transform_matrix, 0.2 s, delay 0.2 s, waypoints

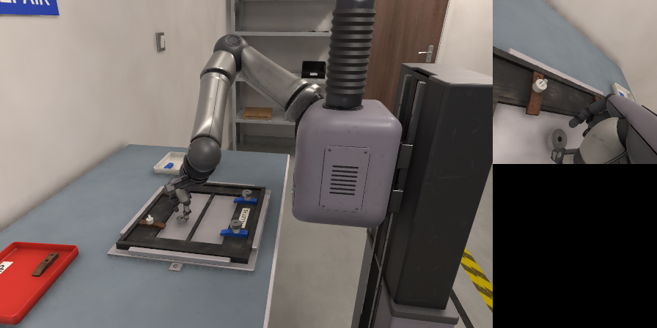R 394 -73 31, 0 0 -100, 77 -64 0, 20, tips 12 17 104, 13 62 106, 6 36 57, -8 34 51. Base. Camera 124 589 458, 15 -91 -40, -99 -16 0
matrix: 0.642 0.767 -0.002 0.394 0.767 -0.642 0.001 -0.073 -0.001 -0.002 -1.000 0.031; gripper: 0.020; thumb: 0.012 0.017 0.104; index: 0.013 0.062 0.106; middle: 0.006 0.036 0.057; ring: -0.008 0.034 0.051
base: 0.000 0.000 0.000

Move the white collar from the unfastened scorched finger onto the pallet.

matrix: 0.823 0.568 0.000 0.430 0.568 -0.823 0.003 -0.047 0.002 -0.003 -1.000 0.061; thumb: 0.013 0.017 0.104; index: 0.013 0.063 0.106; middle: 0.006 0.036 0.062; ring: -0.008 0.034 0.055
